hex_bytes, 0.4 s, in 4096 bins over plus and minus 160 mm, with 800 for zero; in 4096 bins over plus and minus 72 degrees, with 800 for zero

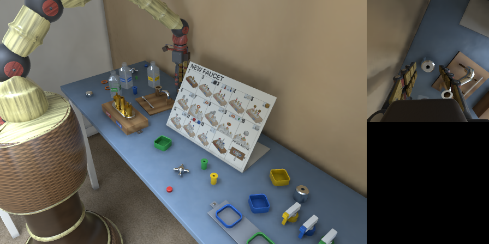R -16 735 1363, 0 100 0, -38 0 -93, 64. Base. Camera 809, 0 59 81, 100 0 0

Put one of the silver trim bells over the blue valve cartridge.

7FE80193280080080099B800800800
